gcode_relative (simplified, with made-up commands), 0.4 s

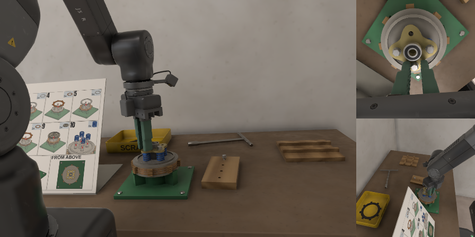R 419 -107 929, 0 1 -100, -70 -71 -1, 15. Base. Camera -218 -307 1128, 96 17 -21, 16 -98 -8

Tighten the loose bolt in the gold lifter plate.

G91 G1 X-4.8 Y16.1 Z0.6 A0.1 B0.0 C0.0 S14.5
M100 (base) -0.3 -0.4 -0.1
